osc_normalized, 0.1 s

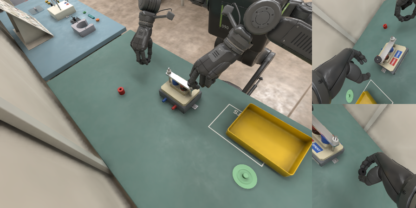R 471 -198 113, 0 1 -100, 97 26 1, 22, tips 15 28 125, 24 64 125, 7 65 125, -11 43 56, -22 42 51. L 473 107 185, 1 0 -100, -88 47 0, 37, tips 15 -21 124, 24 -73 125, 6 -73 125, -10 -40 66, -21 -39 60. Base. Camera 795 287 606, -31 -47 -83, -71 69 -13

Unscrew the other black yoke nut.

[0.003, -0.121, -0.079, 0.006, 0.001, -0.087, 0.86, 0.000, 0.000, 0.000, 0.000, 0.000, 0.000, 0.000, 0.000, 0.000, 0.000, 0.000, 0.000, 0.000, 0.000, 0.000, -0.004, -0.090, -0.031, 0.004, 0.001, -0.039, 0.22, 0.000, 0.000, 0.000, 0.000, 0.000, 0.000, 0.000, 0.000, 0.000, 0.000, 0.000, 0.000, 0.000, 0.000, 0.000, 0.000, 0.000, 0.000]
